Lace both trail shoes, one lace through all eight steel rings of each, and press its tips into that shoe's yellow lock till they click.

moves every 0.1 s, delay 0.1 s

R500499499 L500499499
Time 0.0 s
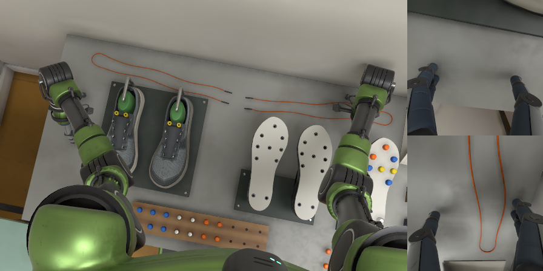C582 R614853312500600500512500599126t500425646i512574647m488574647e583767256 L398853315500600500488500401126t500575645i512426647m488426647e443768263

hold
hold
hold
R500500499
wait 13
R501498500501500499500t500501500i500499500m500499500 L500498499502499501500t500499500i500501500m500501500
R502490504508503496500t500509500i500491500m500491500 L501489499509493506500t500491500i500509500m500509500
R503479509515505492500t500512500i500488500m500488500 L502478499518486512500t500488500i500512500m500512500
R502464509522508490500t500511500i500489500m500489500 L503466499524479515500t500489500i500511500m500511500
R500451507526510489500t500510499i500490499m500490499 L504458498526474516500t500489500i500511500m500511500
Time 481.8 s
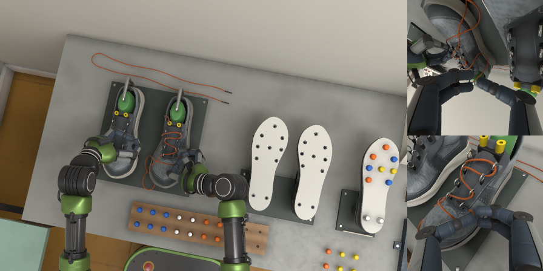C582 R483842282464572559585500552002t500491628i512510631m488509631e522789173 L451823292571563530442530576003t500511629i512490631m488491631e416793176

R500497495
R501495494t500493504
R502494494
R503494494t500497502
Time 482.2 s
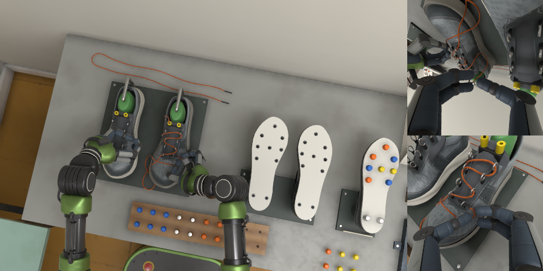C582 R483841280464573558585500553008t500485632i512510631m488510631e522790171 L450823292571563530442530576003t500511629i512490631m488491631e416793176

R503494494t500503499
R503495495t500505498
hold
Rt500503498
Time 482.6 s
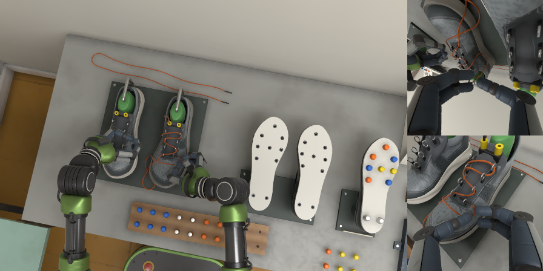C582 R484839279464573558585500552005t500488631i512510631m488510631e522790169 L451823292571563530442530576003t500511629i512490631m488491631e415793176

hold
hold
R503492494501500500500
R505486489503498497500
R504485488512492488500
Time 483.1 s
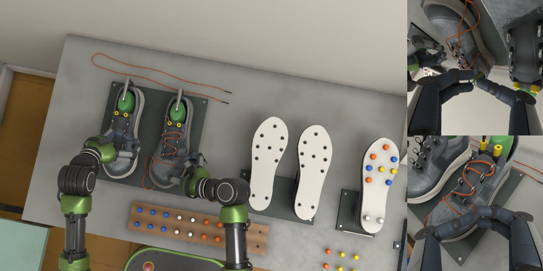C582 R484837278464572559585499553003t500489629i512510631m488510631e522791167 L451823292571563530442530576003t500511629i512490631m488491631e416793176

R501489491521485478500
R497494495527479471500
R495497498528476468500
R494498500527474466500
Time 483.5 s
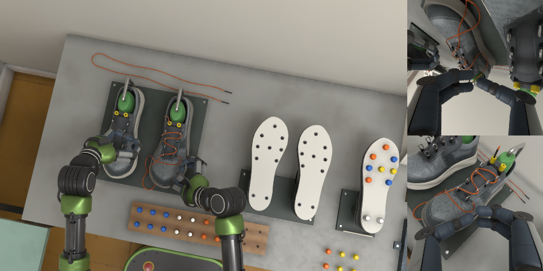C582 R484834276470563571566460563003t500489629i512510631m488510631e522792161 L451823292571563530442530576003t500511629i512490631m488491631e416793176

R494499502526473465500
R494499502524471465500
R494499502522470465500
R494498502520470465500
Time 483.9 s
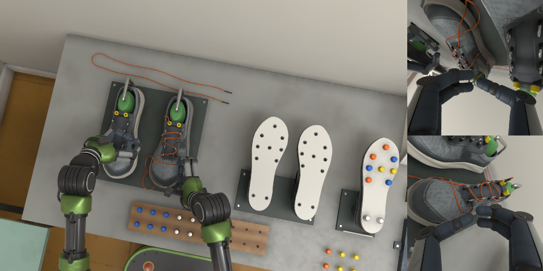C582 R482834277468553579520423560003t500489629i512510631m488510631e520793159 L451823292571563530442530576003t500511629i512490631m488491631e416793176

R494498502519470464500
R495498502517469463500
R495498502515469462500
R495498502513469462500
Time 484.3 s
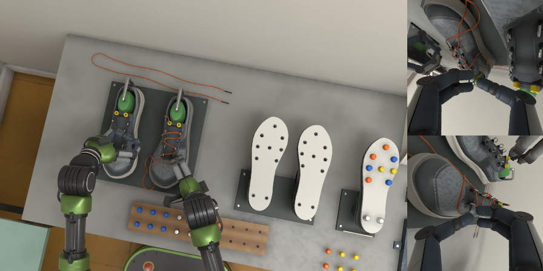C582 R480834278461551577465415539003t500489629i512510631m488510631e519792159 L451823292571563530442530576003t500511629i512490631m488491631e416793176

R494498502511469462500
R494498503510469461500
R494497503508470460500
R494497503507471459500
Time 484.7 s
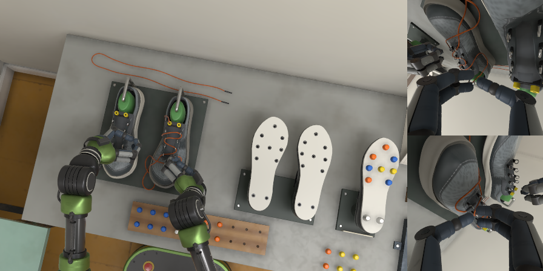C582 R478833279459560569421439507003t500489629i512510631m488510631e517792161 L451823292571563530442530576003t500511629i512490631m488491631e416793176

R494496503505471458500
R493497502503472458500
R493497503502473458500
R493501504501478463500
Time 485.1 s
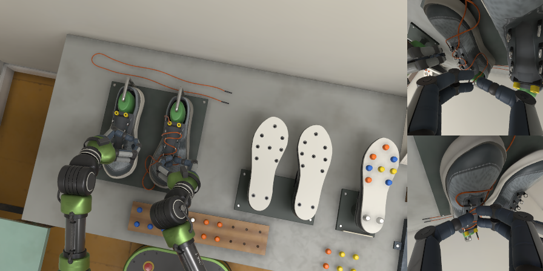C582 R476833280471575560405484474003t500489629i512510631m488510631e513791164 L451823292571563530442530576003t500511629i512490631m488491631e416793176

R494504505500483470500
R496503504500490482500
hold
hold
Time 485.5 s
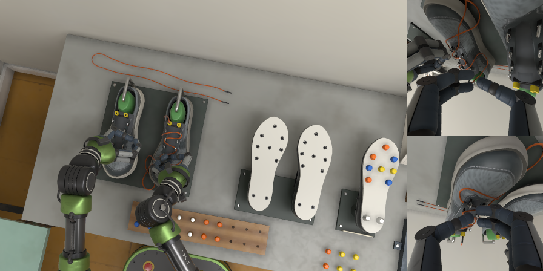C582 R474834281483581557409510459003t500489629i512510631m488510631e510790167 L450823292571563530442530576003t500511629i512490631m488491631e416793176

R501500499
hold
R501500499500499500500
R501502500502494501500
R501505500503489502500
